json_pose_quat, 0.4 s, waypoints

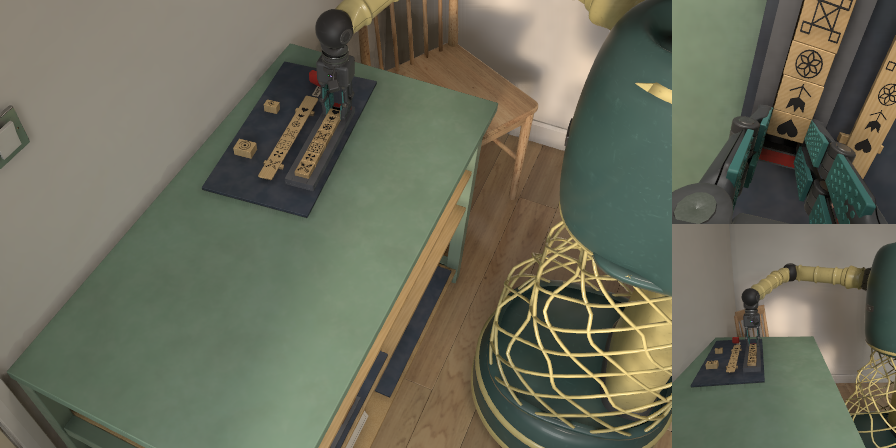R 754 -115 49, 0 0 -100, 100 0 0, 34. Camera 231 1181 1272, 25 -59 -77, -94 -35 -3
{"arm": {"position": [0.754, -0.115, 0.049], "rotation": [0.002, 0.708, 0.707, 0.001], "gripper": 0.034}}

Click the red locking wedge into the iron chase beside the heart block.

{"arm": {"position": [0.754, -0.114, 0.048], "rotation": [0.002, 0.708, 0.706, 0.001], "gripper": 0.048}}
